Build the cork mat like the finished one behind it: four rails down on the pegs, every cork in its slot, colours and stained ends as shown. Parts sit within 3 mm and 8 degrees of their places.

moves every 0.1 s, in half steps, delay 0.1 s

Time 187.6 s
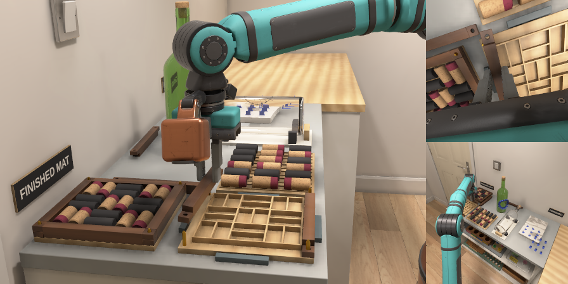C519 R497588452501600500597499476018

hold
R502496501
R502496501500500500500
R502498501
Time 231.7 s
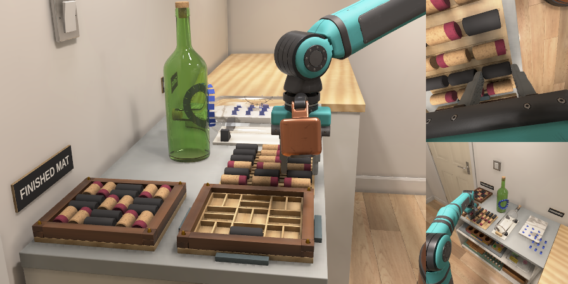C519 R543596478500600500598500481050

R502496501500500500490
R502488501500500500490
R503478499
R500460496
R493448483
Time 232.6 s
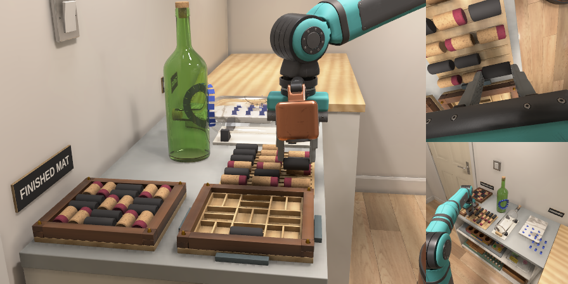C519 R539587472500600500598500481049

R422492355
R421496352
R423500357497498501500
R430502367
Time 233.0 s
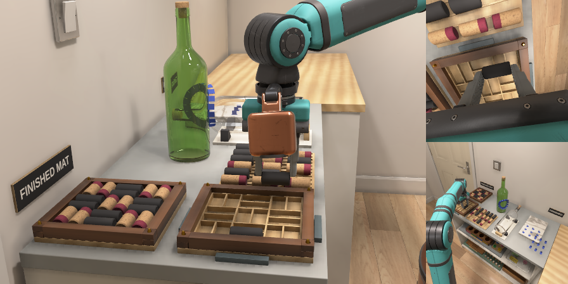C519 R526586449501600501598499481049

R443504394
R461502425499500502500
R479500461
hold
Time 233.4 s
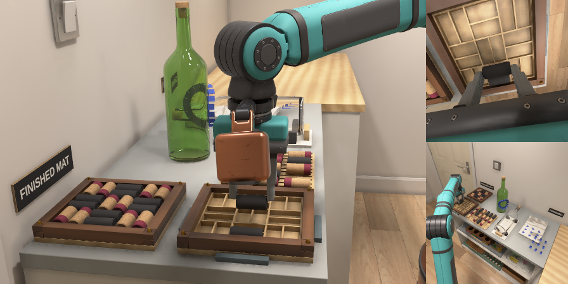C519 R515587430501600500598499482049

hold
hold
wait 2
R502498501
hold
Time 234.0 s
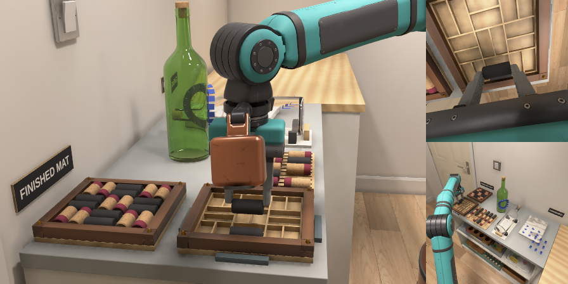C519 R513587427500600500598500482049

hold
R502508501
R502518501
R502532501
R502538501
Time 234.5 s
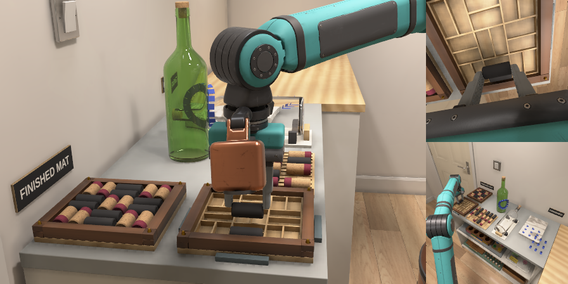C519 R513588427500600500598500482049

R504536502
R504526502
hold
R504502502
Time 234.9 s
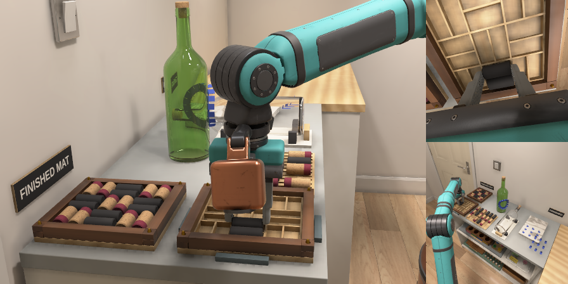C519 R513595427500600500598500482049

hold
hold
R502498501500500500510
R502498501500500500508
hold
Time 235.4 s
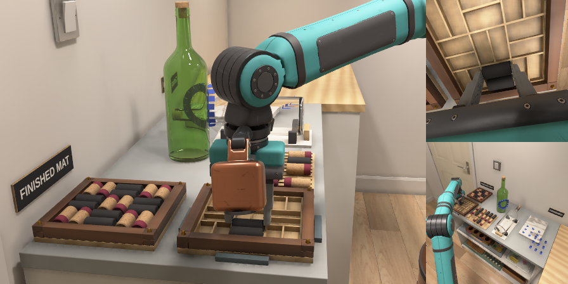C519 R514596427500600500598500482051

hold
R501490503
R503482504
R501472516
R501464538
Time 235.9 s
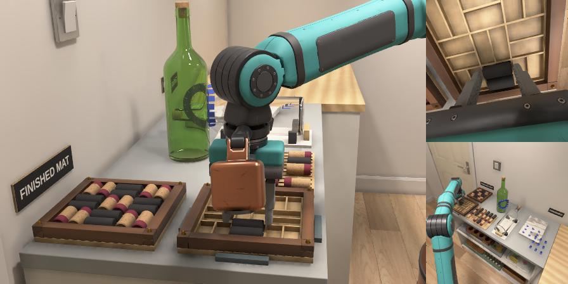C519 R513595427500600500598500482057

R499464575
R496472612
R495482640
R494488657
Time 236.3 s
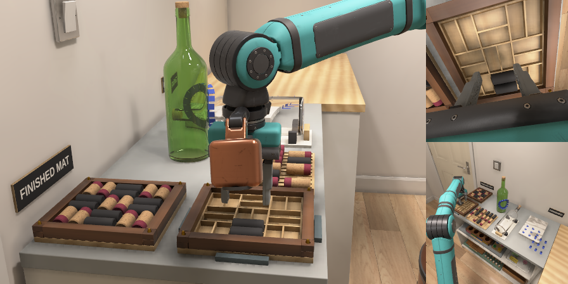C519 R513591435500600500598500482057

R493492664
R493492664
R494496653
R495506632
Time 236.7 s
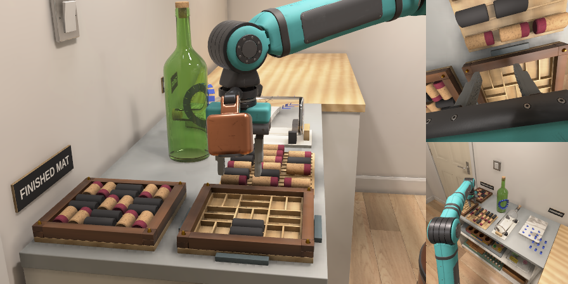C519 R512589464500600499598500482057

R497514597502502501500
R498520559
R500514527
R504508511
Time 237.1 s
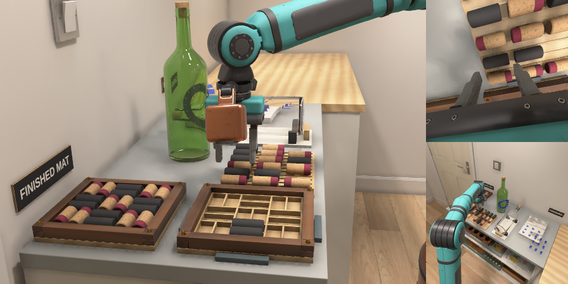C519 R511591483500600500598500481057

hold
R504498502500500500500
R502496501
hold
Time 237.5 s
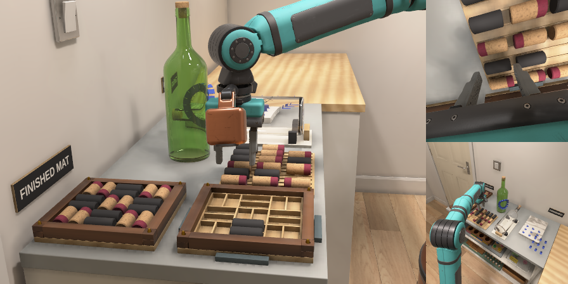C519 R511592485500600500598500481057

R502498501
R501504503500502500500
R501512503
R501520503
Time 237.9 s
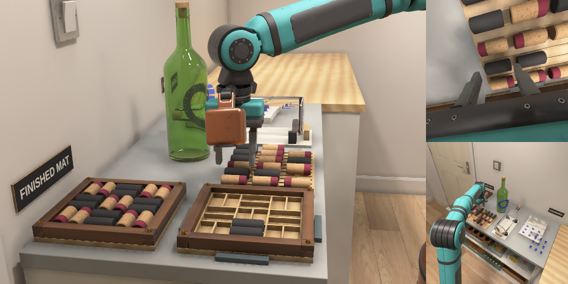C519 R511593485500600500598500481057

R502518501
R502510501
hold
hold
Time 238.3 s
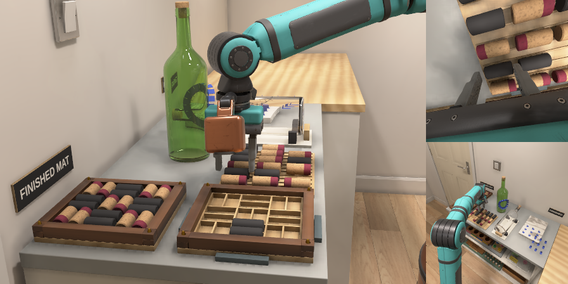C519 R511596485500600500598500480057

hold
R502498501500500500460
R502498501500500500460
R502498501500500500460
R503496499500500500490
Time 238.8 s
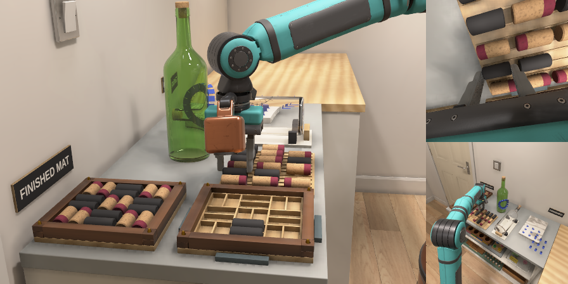C519 R511596485500600500598500480049

R503494499500500500490
R502484501500500500490
R504470497
R504452491
R511442470
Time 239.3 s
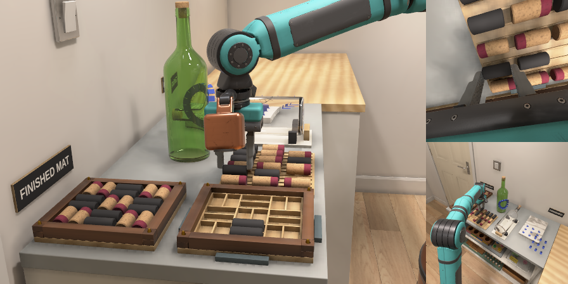C519 R511595485500600500598500480049

R521446435
R530458399500498500500
R538480369
R538496369
